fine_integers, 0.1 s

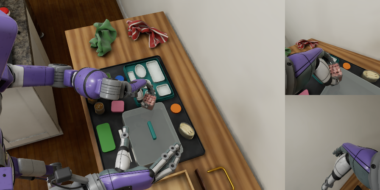R 461 -208 1377, 65 75 -13, 76 -64 7, 96, tips 15 -12 123, 21 106 124, 4 106 125, -13 107 122. L 587 99 997, 40 -33 -86, -64 -77 0, 47, tips 15 -16 124, 23 -77 125, 6 -78 125, -10 -42 56. Base. Camera 361 -394 1897, 20 49 -85, 95 -32 4
46108,-20804,137748,-18279,-9211,-16519,9600,1496,-1203,12307,2111,10566,12423,396,10634,12532,-1254,10670,12162,58686,9858,99690,26953,-9648,7445,4666,1494,-1587,12420,2346,-7745,12543,629,-7760,12541,-987,-4241,5594,0,0,0

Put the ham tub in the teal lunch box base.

46107,-20801,137749,-18270,-9216,-16518,9600,1492,-1200,12307,2112,10562,12425,393,10631,12533,-1256,10666,12164,61481,12209,99096,28052,-7379,7880,3193,1635,-3664,12030,2260,-6680,12355,576,-6686,12255,-985,-4244,5587,0,-4,0
